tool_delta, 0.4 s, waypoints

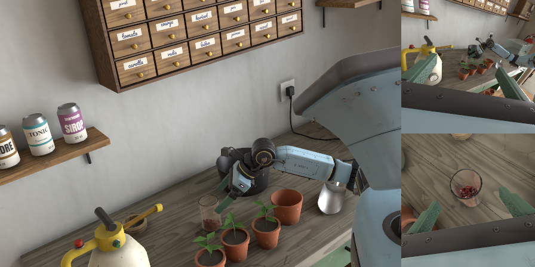R -37 728 1082, -69 72 7, 10 -1 100, 110. L -117 472 484, 3 7 100, 100 1 -3, 110. Camera 835, -6 42 91, 99 13 0

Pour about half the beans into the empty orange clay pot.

R518501426500500500500 L500500500
